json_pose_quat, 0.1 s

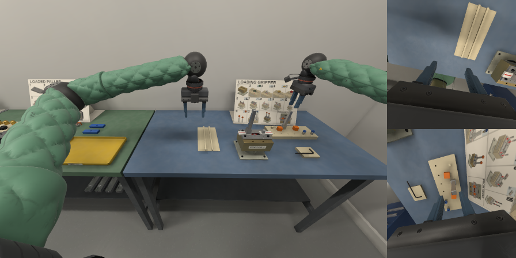R 936 -382 193, -1 -1 -100, 98 21 -1, 36. L 665 135 212, 0 0 -100, 23 -97 0, 68. Base. Camera 150 19 508, 79 19 -58, 23 -97 0
{"right": {"position": [0.936, -0.382, 0.193], "rotation": [0.002, -0.627, -0.779, 0.005], "gripper": 0.036}, "left": {"position": [0.665, 0.135, 0.212], "rotation": [0.002, -0.993, -0.116, 0.002], "gripper": 0.068}, "base": [0.000, 0.000, 0.000]}

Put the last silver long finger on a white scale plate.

{"right": {"position": [0.942, -0.387, 0.184], "rotation": [0.000, -0.627, -0.779, 0.002]}, "left": {"rotation": [0.001, -0.993, -0.116, 0.002]}}
